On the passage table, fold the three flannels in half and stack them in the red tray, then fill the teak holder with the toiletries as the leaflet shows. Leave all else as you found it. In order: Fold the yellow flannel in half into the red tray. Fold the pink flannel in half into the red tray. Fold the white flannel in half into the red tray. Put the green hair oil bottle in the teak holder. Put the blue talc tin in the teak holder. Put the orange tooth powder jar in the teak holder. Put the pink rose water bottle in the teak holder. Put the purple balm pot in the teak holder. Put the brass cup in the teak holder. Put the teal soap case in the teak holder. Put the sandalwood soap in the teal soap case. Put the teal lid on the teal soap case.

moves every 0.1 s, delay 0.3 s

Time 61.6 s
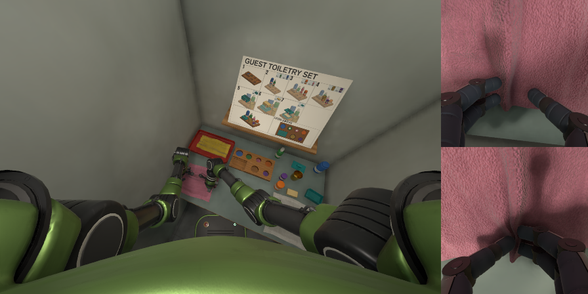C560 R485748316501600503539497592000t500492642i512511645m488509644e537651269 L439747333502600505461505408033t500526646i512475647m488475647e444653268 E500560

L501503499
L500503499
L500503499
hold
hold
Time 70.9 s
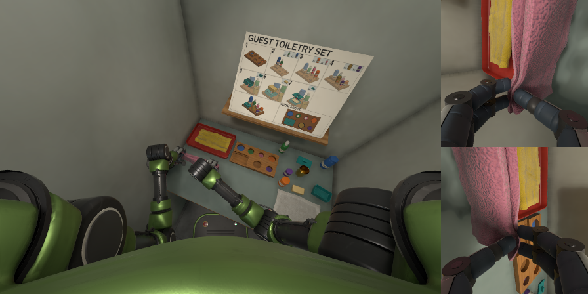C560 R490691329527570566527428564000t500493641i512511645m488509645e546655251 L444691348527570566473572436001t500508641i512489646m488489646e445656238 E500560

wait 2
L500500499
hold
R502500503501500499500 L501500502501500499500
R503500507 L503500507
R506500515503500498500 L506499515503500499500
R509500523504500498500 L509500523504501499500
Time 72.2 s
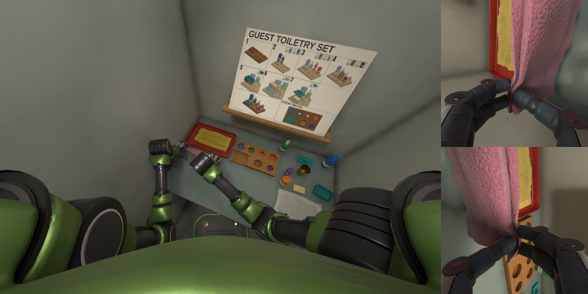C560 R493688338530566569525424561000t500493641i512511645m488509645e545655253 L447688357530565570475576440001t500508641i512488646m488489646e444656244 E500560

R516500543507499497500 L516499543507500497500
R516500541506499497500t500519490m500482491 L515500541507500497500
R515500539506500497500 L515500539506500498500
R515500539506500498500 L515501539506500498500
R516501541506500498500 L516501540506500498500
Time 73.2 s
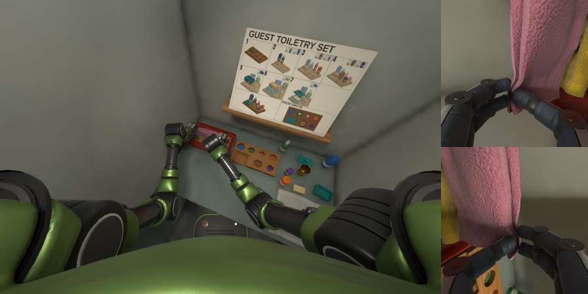C560 R506689375534549580518413545000t500493641i512511646m488509645e539652266 L461689394534549580481587455001t500507641i512488646m488489646e444653269 E500560

R510503523 L510503523502500499500
R508505518 L508504518
R507507514 L507506514500499500500
R506509511499500501500 L506508511499500501500
R505509510498500501500 L505509509498500501500
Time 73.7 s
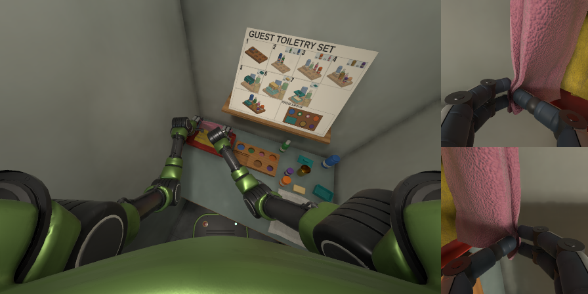C560 R512691389535544583517410541000t500493641i512511646m488509645e538649274 L466691408535544582483590459001t500507641i512488646m488489646e446648282 E500560

R504508507 L504509507498500501500
R503506505 L503506505
R502504502499500501500 L502504502499500501500
hold
hold
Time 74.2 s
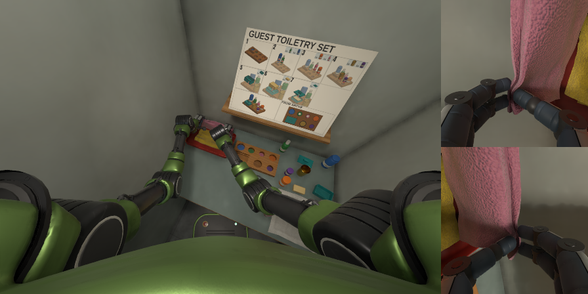C560 R514694394535546582517411542000t500493641i512511646m488509645e537647279 L468694413535546582482589458001t500507641i512488646m488489646e447645288 E500560

hold
hold
hold
hold
R500498499
hold
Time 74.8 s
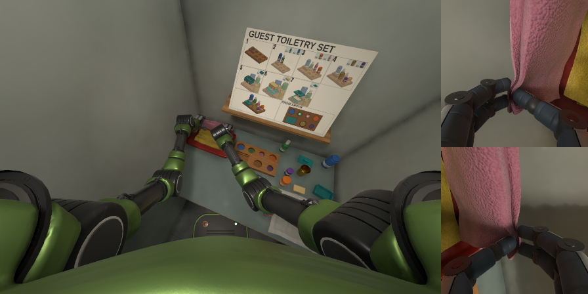C560 R514696395534547581518412543000t500493641i512511646m488509645e537647280 L469696414534547581482588457001t500507641i512488646m488489646e447644290 E500560

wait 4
R500501498 L500500498499500500500
R499502496499500500500 L499502497
R498505494497500501500 L498504495497500501500
R498507492495500502500 L497506493496500502500
R498508492494500503500 L497508491494500503500
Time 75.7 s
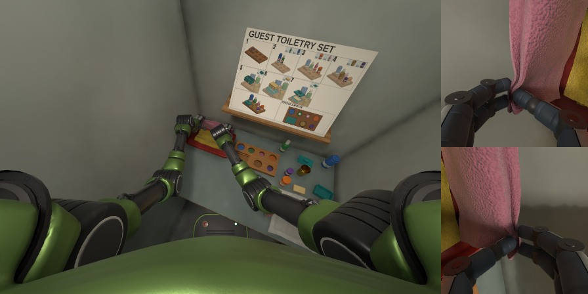C560 R514695395534547581518412543000t500493641i512511646m488509645e537647280 L469696413534547581482588457001t500507641i512488646m488489646e447644290 E500560

R498509491494500503500 L497509491494500503500
R497509491493500503500 L497509490493500503500
R497510490492500503500 L497509490492500503500
R497510490491500504500 L497510490491500504500
R497511489490500504500 L497511489490500504500
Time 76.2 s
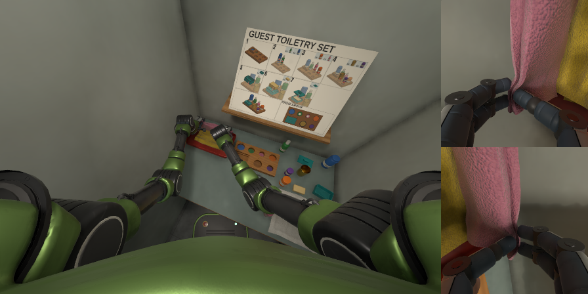C560 R513699392533553578521415549000t500493641i512511646m488509645e537647280 L467699411533553578479585451001t500507641i512488646m488489646e447644290 E500560

R496512489489500504500 L496512489490500505500
R496512488489500505500 L496511489489500505500
R496511489489500505500 L496511488489500505500
R496511488489500505500 L496511488489500505500
R496511488489500505500 L496511488488500505500
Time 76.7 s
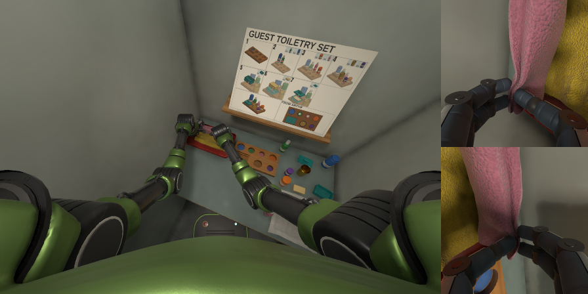C560 R511704388530565570525424560000t500493641i512511645m488509645e536646281 L466704407530565570475576440001t500508641i512488646m488489646e448643292 E500560

R496511488488500505500 L495511488488500505500
R496511488488500505500 L495511488488500505500
R496510488488500505500 L495510488488500505500t500480489
R496510488489500505500 L496509489489500505500
R497508489490500504500t500520489 L497508489490500504500
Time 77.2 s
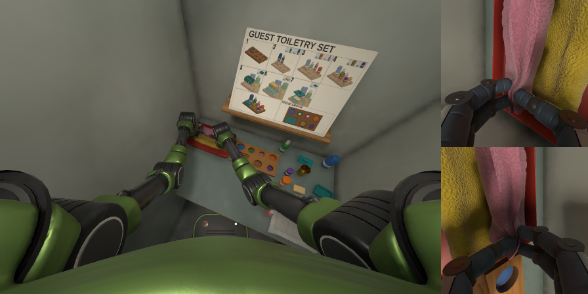C560 R509710383525578558530437572000t500493642i512511645m488509645e536645284 L464710402525578558470563428001t500508641i512489646m488490646e449640297 E500560

R497507490491500504500 L497508489490500504500
R497506491491500504500 L497506491491500504500
R497506491492500503500 L497505491492500504500
R498505493493500503500 L498504492493500503500
R499504494495500502500 L498504493494500502500
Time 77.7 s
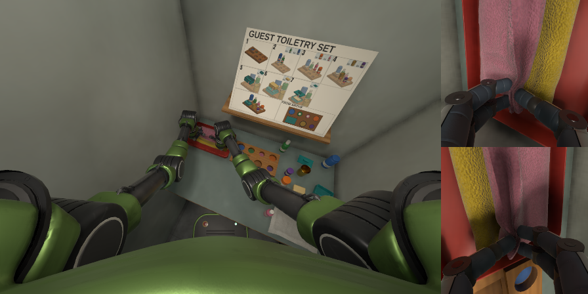C560 R507714378519588545534452581000t500493642i512511645m488509645e536643288 L461715397519588544466548419001t500508642i512489646m488490646e449636302 E500560

R499503495496500502500 L499502495496500502500
L499501496498500501500
hold
hold
hold
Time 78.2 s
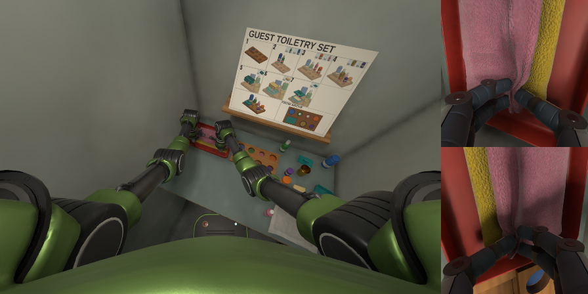C560 R506717375515592536535461585000t500493642i512511645m488509645e535641291 L460717394515592535464538415001t500509642i512489646m488490645e450632307 E500560

R500499497 L500499497
R499500496 L499499496
R499500494 L499499494
R499500494t500519490m500483492 L498499494t500480489m500518491
Rt500517491i500483492m500484493 Lt500481490i500518491m500517491
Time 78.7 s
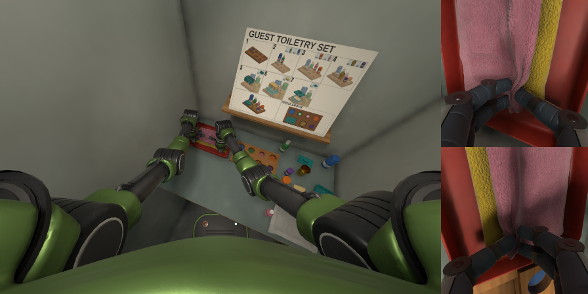C560 R506717374515593535536462585000t500493642i512511645m488509645e535641291 L460717393515593534464537415001t500509642i512489646m488490645e450632307 E500560

Rt500516492i500484493m500485493 Lt500484492i500516493m500515493
R500499499t500511495i500488495m500489495 Lt500489495i500512495m500511495
Rt500500501i500497499m500499499 Lt500490496i500511496m500509496
Rt500492503i500503501m500505501 Lt500494498i500507497m500506497
Rt500491503i500504500m500506501 Lt500501501i500501499m500500499
Rt500491503i500504501m500506502 Lt500507503i500497500m500496501
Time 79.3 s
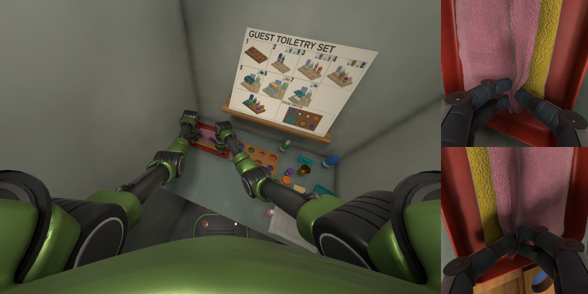C560 R505717373515593535536462585001t500493642i512511646m488509645e535642290 L460717392515593534464538415002t500509642i512489646m488490645e450633305 E500560

Rt500493501i500505500m500506501 Lt500510503i500494501m500493501
Rt500497500m500504500 Lt500510502i500493501m500493501
R500499499i500502500m500502500 Lt500505501i500496501m500496501
Lt500501500i500499500
Rt500498500i500503500m500503500 Lt500501500i500498500m500497500
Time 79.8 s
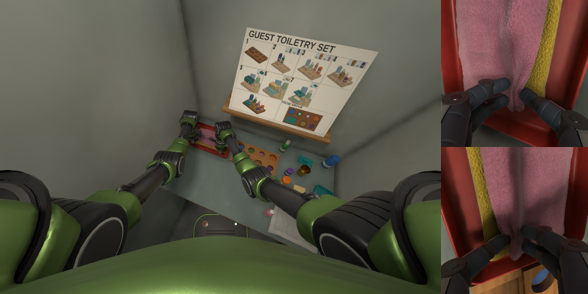C560 R505717373515593535536462585018t500481646i512516646m488517647e535642290 L459717392515593534464537415014t500517645i512485646m488485646e450633305 E500560

hold
R500498499t500498500i500502500m500502500 L500498498
Lt500501500m500499500
Rt500497500i500503500m500503500 Lt500503500i500497500m500497500
Lm500498500
R501499499i500502500m500502500 L501498499
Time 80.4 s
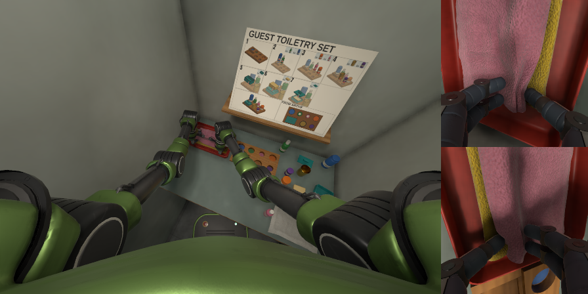C560 R505717373515593535536462585023t500479646i512520646m488520647e535642290 L460717392515593534464537415023t500521646i512481647m488480647e450633305 E500560

hold
R501498498t500499500i500501500m500501500 Lt500501500i500499500m500499500
R500495497501500500500 L500495498501500500500
R499491496502500499500t500499500 L499491497503500499500t500501500i500499500m500498500
R498485494505500498500i500501500m500501500 L498485494505500498500m500499500
R498481491507500497500t500499500i500501500m500501500 L497480491507500497500t500501500i500498500m500499500
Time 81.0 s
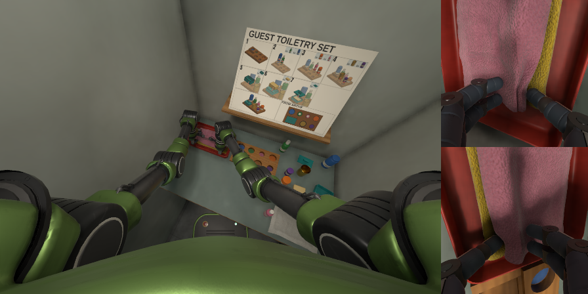C560 R505717373515593535536462585029t500476646i512522646m488523647e535642290 L460717392515593534464537415029t500524646i512478647m488478647e450634305 E500560

R498480488509500496500 L497480487509499496500
R498482485509499496500t500499500i500501500m500501500 L496482482510498496500t500502500m500499500
R500486478510497496500t500499500i500501500m500501500 L498486473510497496500t500501500
R503489471511494496500t500498500i500502500m500502500 L500488463510495496500t500501500i500499500m500498500
R507491466511492496500 L503490454510492497500t500501500
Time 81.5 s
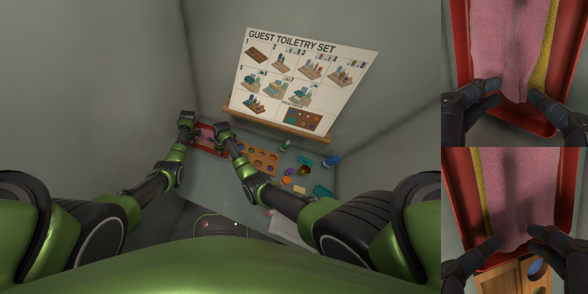C560 R504711371517589541534455582032t500475646i512524647m488524647e536645283 L459711390518589541465545418032t500525646i512476647m488476647e448641295 E500560

R511492466509491497500 L506492450510491497500i500499500
R515494470507490498500 L510494452508490498500
R519497476505490499500t500499500i500501500m500501500 L513497456505490498500t500501500i500499500m500499500
R523499480503489499500 L517499459503489499500
R527500482502489499500i500501500 L521501460502489499500t500501500i500499500
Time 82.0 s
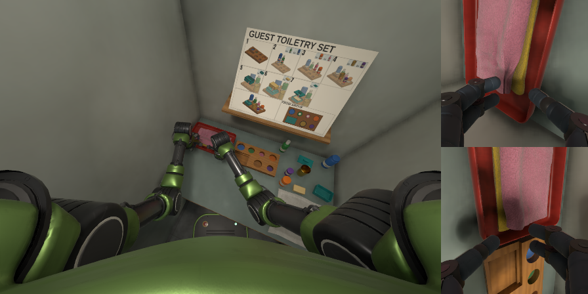C560 R505706361519582555526442577035t500473646i512526647m488526647e542652266 L459706377518582554474557422035t500526646i512475647m488474647e447652271 E500560

R531500481502488499500 L527501459502488500500
R533500481502488499500t500499500i500501500m500501500 L530500458501488500500t500501500i500499500m500499500
R535500480501487500500 L533500458501487500500
R535500481501487500500i500501500 L534500460501487499500t500501500i500499500
R535501483501487500500 L535501463501487499500
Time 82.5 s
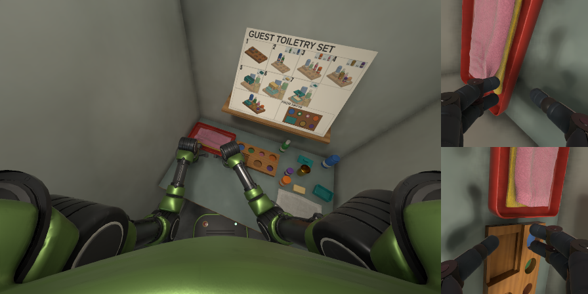C560 R515705351509578562511437577037t500472646i512527647m488527647e551656252 L466705357509578562489563423037t500528646i512474647m488473647e446656251 E500560

R534501484501488500500t500499500i500501500m500501500 L535501465500488499500t500501500i500499500m500499500
R534501486500488499500 L536501467500488500500
R534501486500488499500i500501500m500501500 L537501468500489500500t500501500i500499500m500499500
R535501487500488499500 L539502468500488500500
R537502488500488500500t500499500i500501500m500501500 L541502467500488499500i500499500m500499500
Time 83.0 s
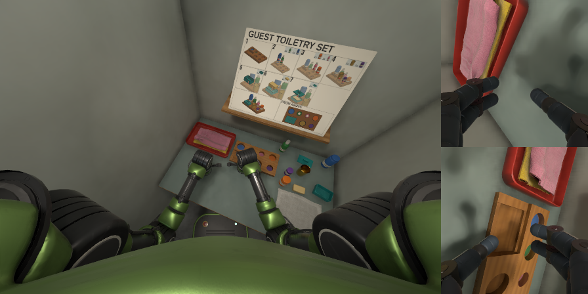C560 R530706344496577564496436576039t500471646i512528647m488527647e556656239 L480706341497577564504564423039t500529646i512473647m488473647e442656242 E500560

R538502489500488500500 L542502468500488499500
R537502490500489500500i500501500m500501500 L542502469500488499500t500501500i500499500m500499500
R533502490500490499500 L538502472500489500500
R529502492500491499500t500499500i500501500m500501500 L533502476499491500500i500499499m500499499
R522502494500493499500 L525502482499493499500
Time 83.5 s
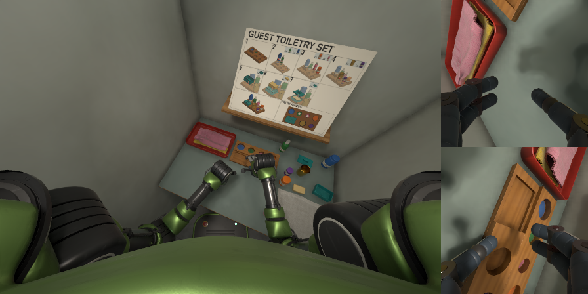C560 R545706339485577562482436574041t500470646i512529647m488529647e555655231 L497707327485576563518565426041t500530646i512472647m488471647e442656243 E500560

R515501496500495500500 L518501487499495499500m500499500
R508500498 Li500499500
L504500496
hold
hold
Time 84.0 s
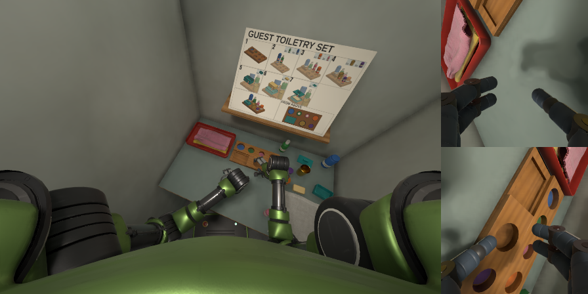C560 R556707336477577560472436572043t500469646i512530647m488529647e552655229 L510708318477577560527564428042t500530646i512471646m488471646e447656248 E500560

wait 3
R499500499 L498499500
hold
hold
R499499499
hold
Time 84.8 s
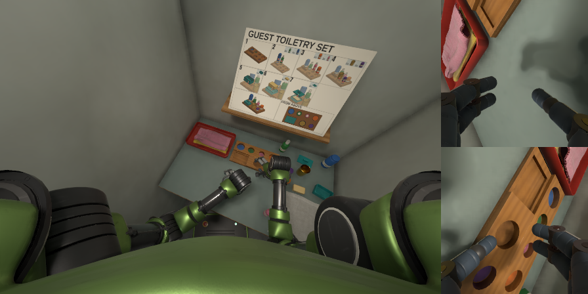C560 R558707335476577559472436571043t500469646i512530647m488530647e552655230 L512708317477577559528564428043t500530646i512470646m488470647e448656248 E500560

hold
R499497499 L500498499
R499492499e500493499 L500492499e500493500
R499483499e500484499 L500483499e500484500
R500474499e500476499 L499474499e500476500
R500468499e500473500 L499468499e500473500
R500468499e500473500 L499468499e500473500
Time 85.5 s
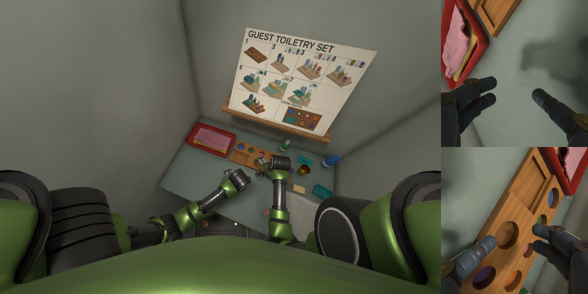C560 R558707335476577559472436571043t500469646i512530647m488530647e552655230 L511707317477577559528564428043t500530646i512470646m488470647e448656248 E500560

R499469499e500473500 L500469499e500473500
R499472499e500473500 L500472499e500473500
R499472499e500473499 L500473499e500473500
R500473499e500473499 L499474499e500473500
R500475499e500473499 L499476499e500473500
